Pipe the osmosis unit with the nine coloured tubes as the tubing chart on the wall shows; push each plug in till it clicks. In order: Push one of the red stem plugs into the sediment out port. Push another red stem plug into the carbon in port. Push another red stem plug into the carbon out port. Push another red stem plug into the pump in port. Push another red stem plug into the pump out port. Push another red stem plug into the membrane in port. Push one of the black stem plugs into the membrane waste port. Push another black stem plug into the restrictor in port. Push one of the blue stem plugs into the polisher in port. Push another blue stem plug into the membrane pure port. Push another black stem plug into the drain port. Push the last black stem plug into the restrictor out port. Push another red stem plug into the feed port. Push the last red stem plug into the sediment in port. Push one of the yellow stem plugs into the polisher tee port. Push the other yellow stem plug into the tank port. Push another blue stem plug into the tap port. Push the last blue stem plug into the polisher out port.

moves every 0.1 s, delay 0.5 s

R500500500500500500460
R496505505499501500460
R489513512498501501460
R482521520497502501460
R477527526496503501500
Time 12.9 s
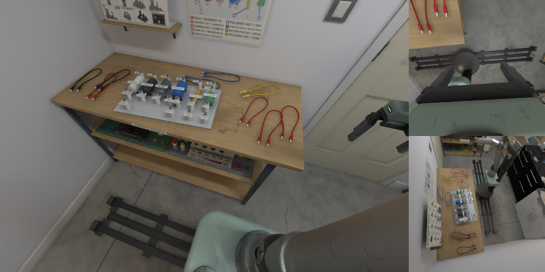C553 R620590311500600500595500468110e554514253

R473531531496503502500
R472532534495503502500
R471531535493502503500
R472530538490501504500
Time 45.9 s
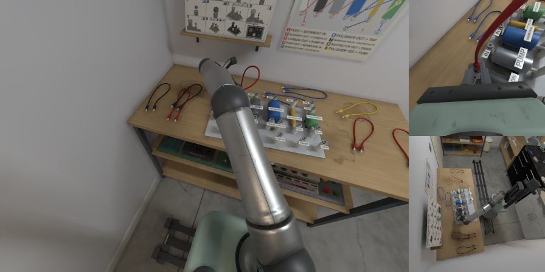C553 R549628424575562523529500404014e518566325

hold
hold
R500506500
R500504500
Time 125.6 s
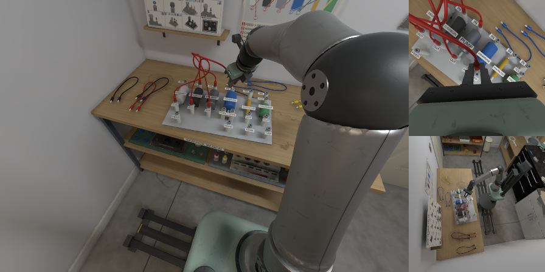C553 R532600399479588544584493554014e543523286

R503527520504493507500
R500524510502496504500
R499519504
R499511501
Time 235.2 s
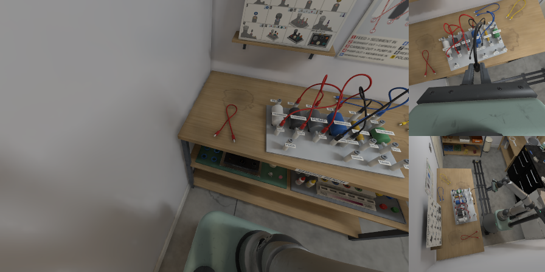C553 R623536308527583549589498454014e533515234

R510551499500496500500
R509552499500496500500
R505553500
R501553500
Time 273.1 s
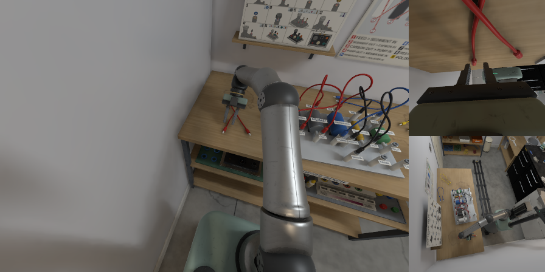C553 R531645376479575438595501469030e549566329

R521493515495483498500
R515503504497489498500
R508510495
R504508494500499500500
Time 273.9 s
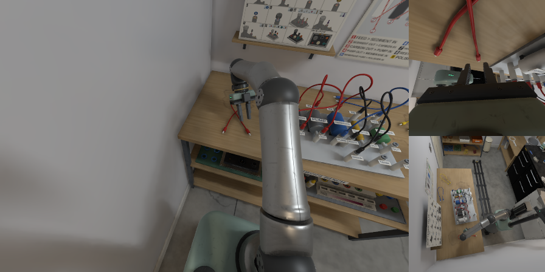C553 R551639378521577440594500533030e547563328

R504513490501500500500
R505515488
R504514488
R503513490
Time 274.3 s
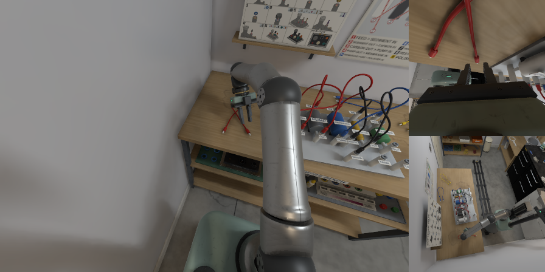C553 R552641376522577440594500534030e547562328

R503510492
R502505496
hold
hold
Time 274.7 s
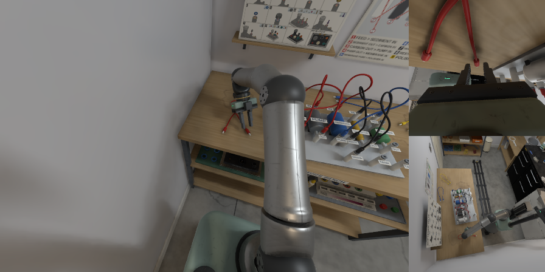C553 R554646372522578441594500534030e548560326

R500500500500500500470
hold
hold
hold
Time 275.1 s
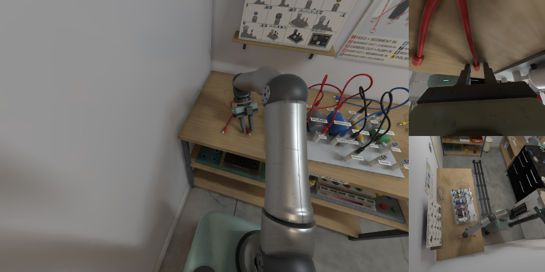C553 R555650369522578441594500534030e549559326

hold
hold
R493490500500503500500
R486480499500506500500
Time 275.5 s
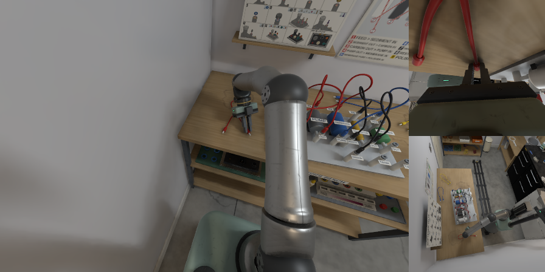C553 R555650369522578441594500534014e549559326

R477476500500511500500
R469478501500515500500
R463485503500518500500
R461491505500520500500
R461496508500520501500
R461498510500520501500
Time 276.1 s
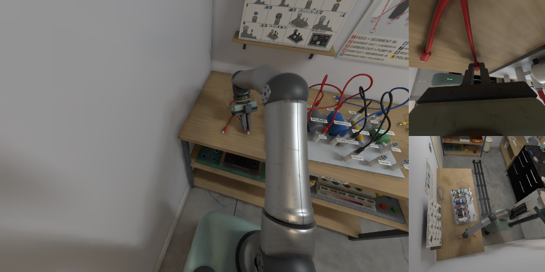C553 R552645369519578440595500530013e548557325

R462501514500521501500
R463503517500521501500
R465508519500520500500
R468512519500518500500
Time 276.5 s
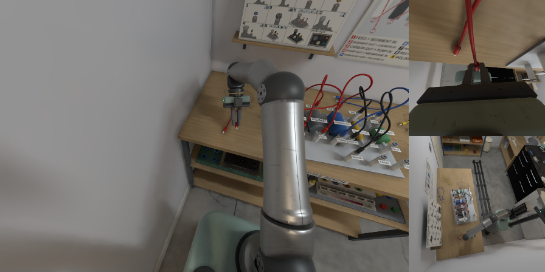C553 R536638370503578438600499504013e545557325

R475517516500515500500
R482520512501511501500
R489520509501507501500
R494516505500504500500
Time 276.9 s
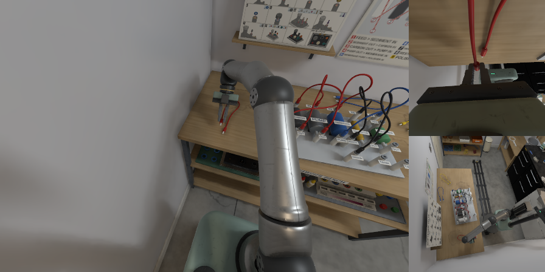C553 R520638376483578440596500473013e542562328

R497509502500502500500
hold
hold
hold
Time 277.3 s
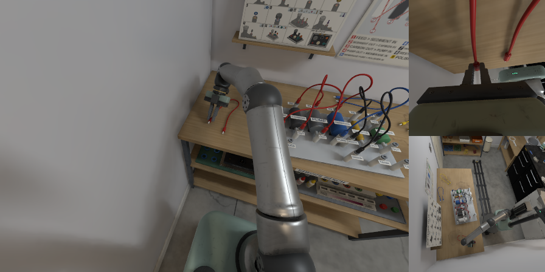C553 R508645383470578445588500452013e540570331

hold
R500500500500500500516
hold
hold
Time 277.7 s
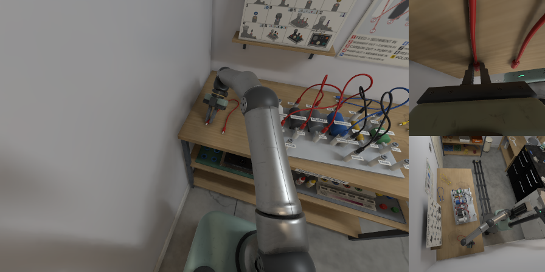C553 R506649385468578446586500449014e540572333

hold
R502496504
R506487509
R512479512500501500500
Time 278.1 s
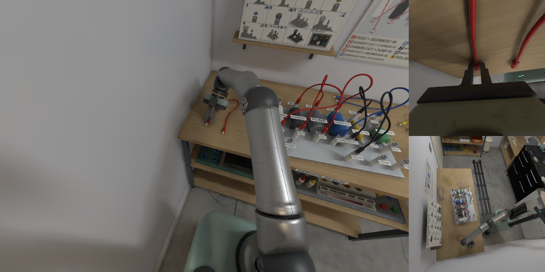C553 R506649384468578446586500449029e540572333

R519475511500502500500
R526482500500504500500
R531496482500506500500
R534501477498506502500
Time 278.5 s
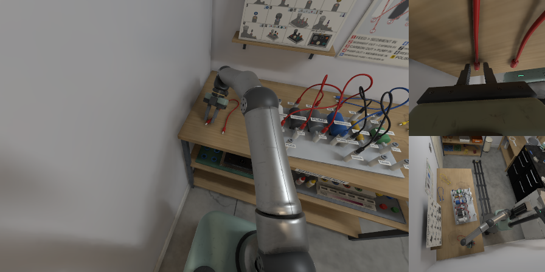C553 R507648386468578446586500449030e540573333

R534494488495503504500
R528493496493500505500
R518499494493498505500
R508506491495497504500
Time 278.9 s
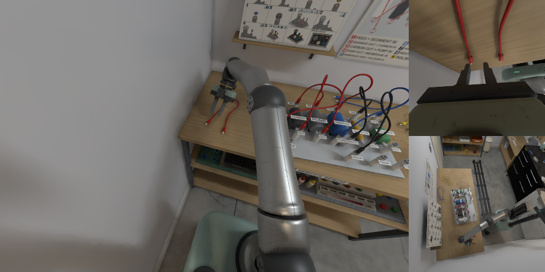C553 R516640387465578448584500445030e544571332

R499510490497498502500
R496509492
hold
hold
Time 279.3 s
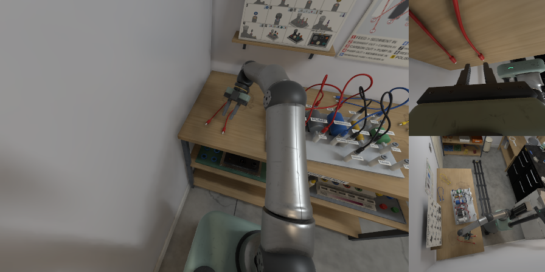C553 R530638382459572444582501442030e553566329

hold
R496503496504495497500
R492507491507490495500
R489511487507489495500
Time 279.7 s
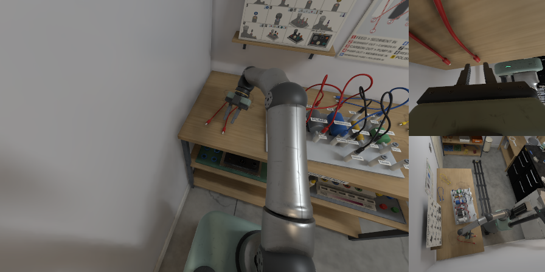C553 R530642378458568440583501444030e555567330

R491515487505492496500
R493514489503496498500
R496511491
R498506495
hold
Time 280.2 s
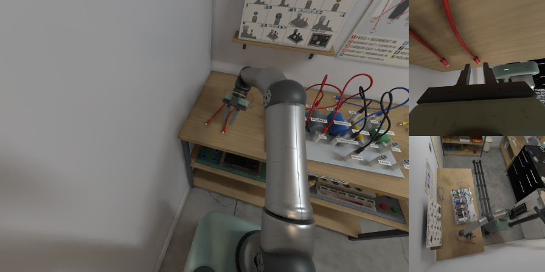C553 R528643376465573441587501450030e552564329

hold
R500500500500500500470
hold
hold
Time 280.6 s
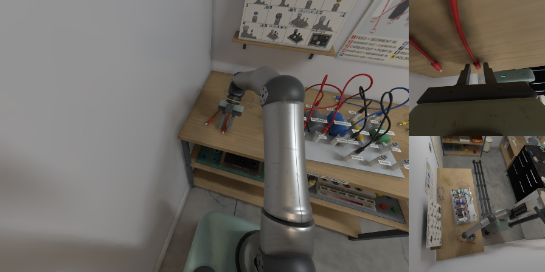C553 R525649371472577442590500457030e548560326

hold
hold
hold
R501487503
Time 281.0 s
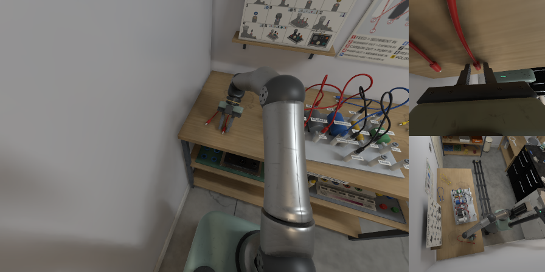C553 R525650371472577442590500457025e548560326

R502472505
R501458505502500499500
R498450504505502497500
R492446501511504494500
R487445498516506491500
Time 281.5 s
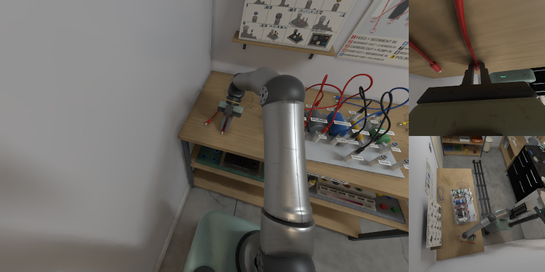C553 R525649371472577442590500457014e548560326

R484445496520508489500
R483446495521508488500
R483445494521506487500
R484445495521504486500
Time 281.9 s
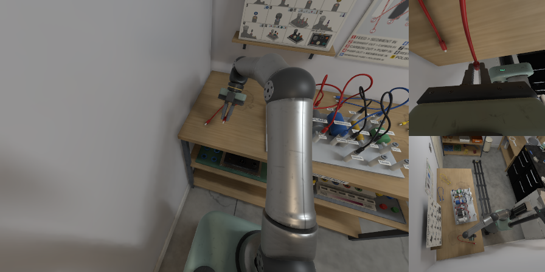C553 R524630373474581448589500455014e548552321

R485444495521503486500
R486444496520502486500
R487443496520501486500
R488444496520501486500
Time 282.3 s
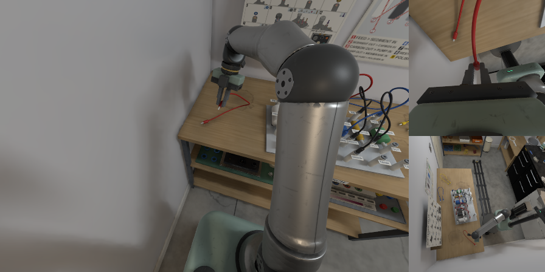C553 R517606371485596477584500445014e542532301

R489450496518500487500
R490457497515499489500
R492464498512499491500
R494471498510500493500
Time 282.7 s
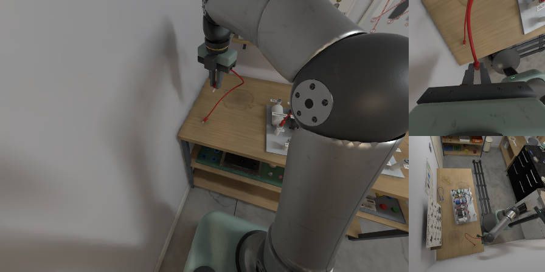C553 R511581369505599509581501442014e537521280

R497484499506500496500
hold
hold
hold
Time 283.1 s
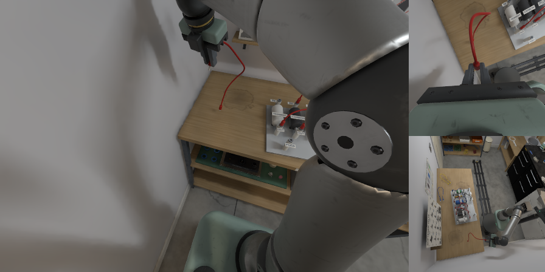C553 R506560368522592533582501442014e535517269

hold
hold
hold
R500501500
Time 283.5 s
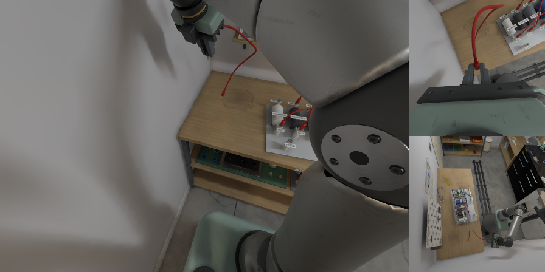C553 R505554367527588540582501442014e534517267

hold
hold
hold
hold
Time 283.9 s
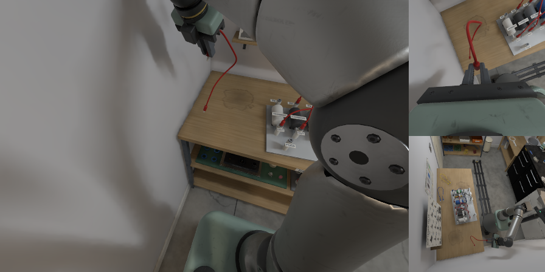C553 R505554367527588540582501443014e534517267

hold
hold
hold
hold
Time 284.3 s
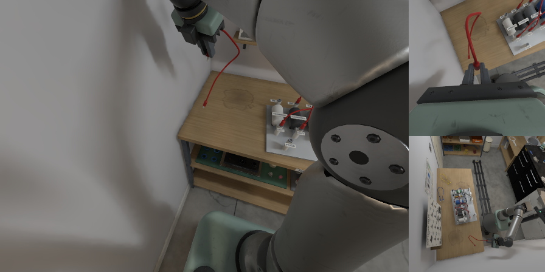C553 R505554367527588540582501443014e534517267

hold
hold
hold
hold
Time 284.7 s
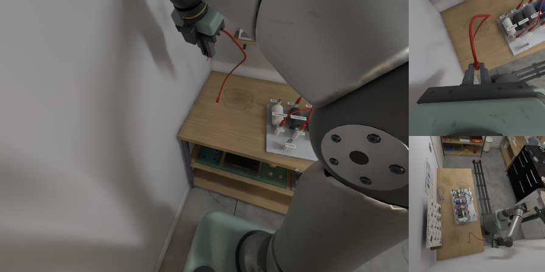C553 R505554367527588540582501443014e534517267

B500498500
B500490500
B500476500
B500461500
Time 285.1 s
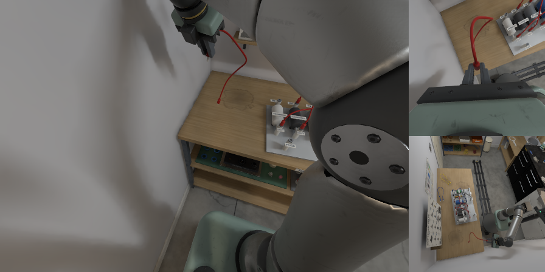C553 R505554367527588540582501442014e534517267

B501451499
B501450499
B500457500
B500470500
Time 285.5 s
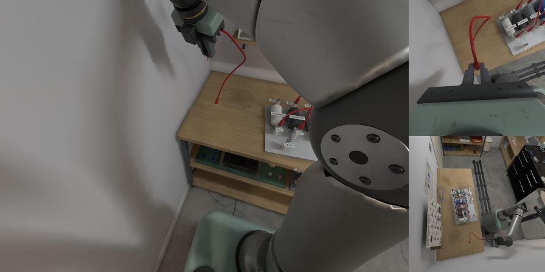C553 R505554367527588540582501442014e534517267

B500487500
hold
hold
hold
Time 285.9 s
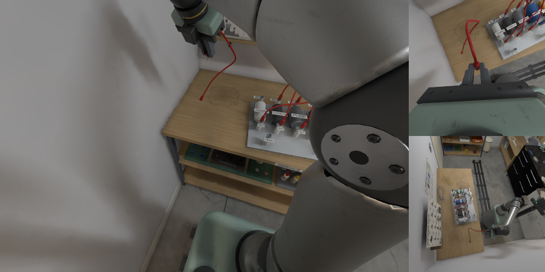C553 R505554367527588540582501443014e532517268

hold
hold
hold
hold
